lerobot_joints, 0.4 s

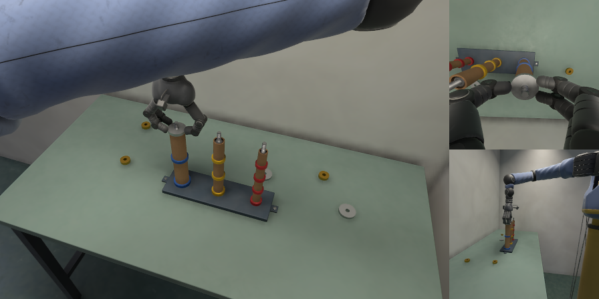R joints 76 117 -96 124 -71 -5 66, 256 -737 241, 1 0 -100, 87 49 1, 42, tips 0 -33 159, 15 30 160, -15 32 160. Torso joints 827. Base. Camera -330 -358 859, 51 -49 -71, -68 -74 2
{"j1.pos": 76.3, "j2.pos": 117.4, "j3.pos": -96.0, "j4.pos": 123.8, "j5.pos": -70.7, "j6.pos": -5.0, "j7.pos": 66.2, "grip.pos": 27, "thumb_x.pos": 0.0, "thumb_y.pos": -33.2, "thumb_z.pos": 159.1, "index_x.pos": 15.2, "index_y.pos": 30.0, "index_z.pos": 160.1, "middle_x.pos": -15.2, "middle_y.pos": 31.9, "middle_z.pos": 160.2, "t1.pos": 827.3, "forward.pos": 0.0, "left.pos": 0.0, "turn_left.pos": 0.0}

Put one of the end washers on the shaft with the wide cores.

{"j1.pos": 76.2, "j2.pos": 117.5, "j3.pos": -95.1, "j4.pos": 124.0, "j5.pos": -71.5, "j6.pos": -4.5, "j7.pos": 66.5, "grip.pos": 35, "thumb_x.pos": 0.0, "thumb_y.pos": -37.2, "thumb_z.pos": 160.1, "index_x.pos": 15.2, "index_y.pos": 37.0, "index_z.pos": 163.0, "middle_x.pos": -15.2, "middle_y.pos": 37.2, "middle_z.pos": 164.1, "t1.pos": 827.4, "forward.pos": 0.1, "left.pos": 0.0, "turn_left.pos": 0.0}
